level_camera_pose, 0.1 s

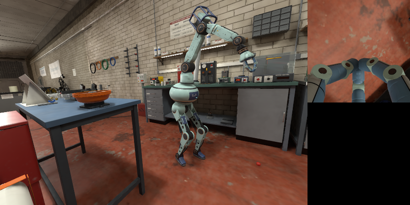R 760 -23 984, 27 93 -26, -27 -19 -94, 0, tips 0 -8 146, 7 3 147, -7 3 147. Base. Camera 1008, -1 18 98, 100 7 0
R690494496527593474473481406000t500500500i500500500m500500500 B500500500

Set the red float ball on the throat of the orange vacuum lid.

Rt500503499i495498498m505497498 B521535537
